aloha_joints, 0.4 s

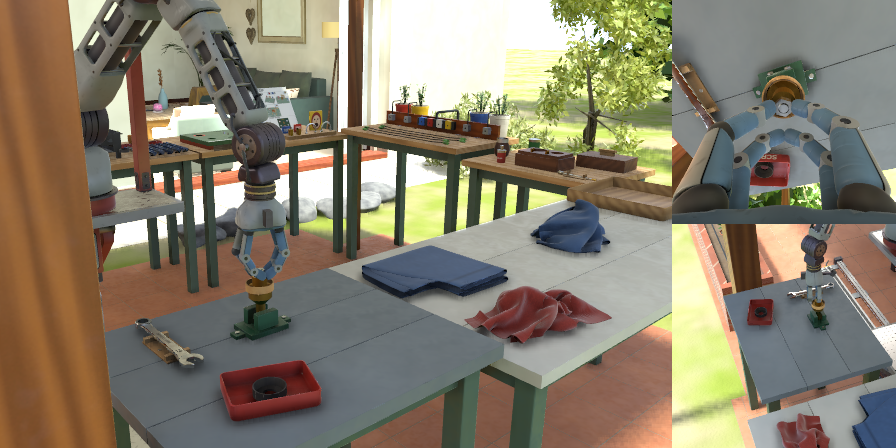R joints -19 40 109 0 31 -55, 689 172 133, 0 0 -100, 28 96 0, 14, tips 18 -15 146, 18 15 146, -18 6 143, -18 -6 143. Torso joints 556. Camera 1692 -491 590, -73 62 -29, 65 76 0
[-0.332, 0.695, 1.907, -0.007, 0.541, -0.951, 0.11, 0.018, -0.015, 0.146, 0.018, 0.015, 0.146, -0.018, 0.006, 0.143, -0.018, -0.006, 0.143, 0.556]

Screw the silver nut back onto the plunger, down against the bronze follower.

[-0.314, 0.672, 1.959, 0.002, 0.508, -0.040, 0.00, 0.018, -0.003, 0.141, 0.018, -0.002, 0.139, -0.018, -0.002, 0.140, -0.018, 0.002, 0.139, 0.556]
